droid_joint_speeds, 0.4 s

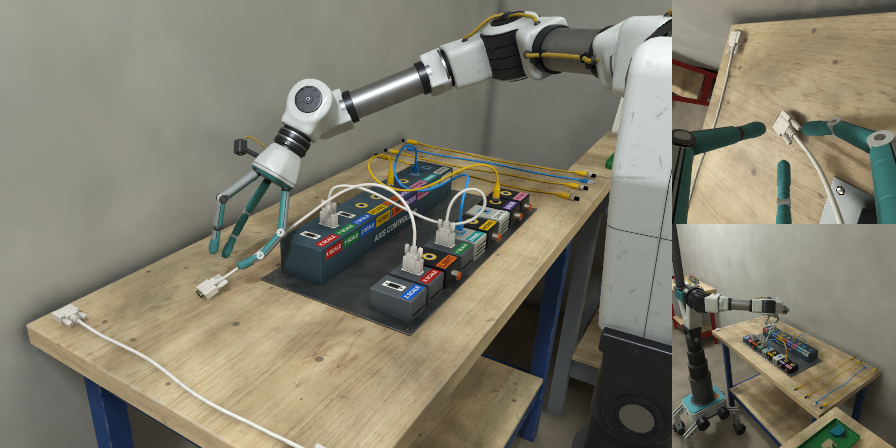R joints 88 41 -110 78 -53 41 -58, 652 -30 64, 17 61 -78, -21 -75 -63, 46, tips 0 -30 200, 26 14 199, -25 14 200. Torso joints 377. Base. Camera -21 609 532, 53 -74 -41, -82 -58 0

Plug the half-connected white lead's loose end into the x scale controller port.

[-0.11, -0.16, 0.01, -0.15, 0.00, -0.06, -0.02, 0.73, 0.000, 0.000, 0.000, 0.000, 0.000, 0.000, 0.000, 0.000, 0.000, 0.000, 0.000, 0.000, 0.000]
